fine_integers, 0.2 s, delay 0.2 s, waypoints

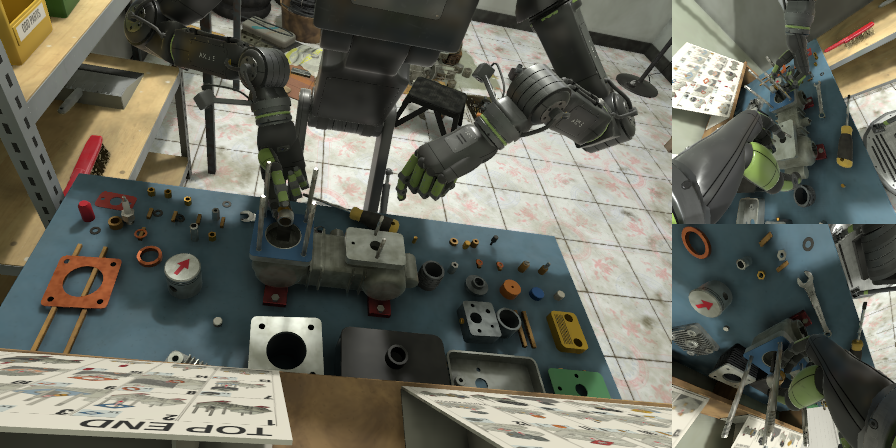R 408 -152 144, 93 32 -18, -22 9 -97, 27, tips 15 26 124, 24 68 125, 6 67 125, -10 40 67, -22 39 60. L 370 74 182, 0 0 -100, -31 95 0, 39, tips 15 -10 124, 15 -84 125, 7 -43 74, -10 -40 66, -21 -39 60. Base. Camera 892 -154 662, -66 13 -74, -1 98 18
40823,-15162,14363,-13923,11690,-7761,2668,1518,2579,12441,2420,6788,12498,636,6707,12517,-983,4017,6652,-2166,3883,5999,36975,7424,18206,-4957,31000,-26,3925,1478,-961,12411,1513,-8431,12517,661,-4341,7437,-985,-4017,6600,-2125,-3928,5967,0,0,0

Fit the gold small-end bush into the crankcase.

40800,-15253,14264,-13934,11672,-7783,1718,1518,3079,12441,2420,6388,12498,618,6316,12526,-983,4016,6660,-2147,3886,6009,36964,7465,18216,-4957,30998,-34,3903,1478,-880,12476,1517,-8448,12518,657,-4328,7362,-993,-4011,6517,-2090,-3949,5879,-1,-58,-3
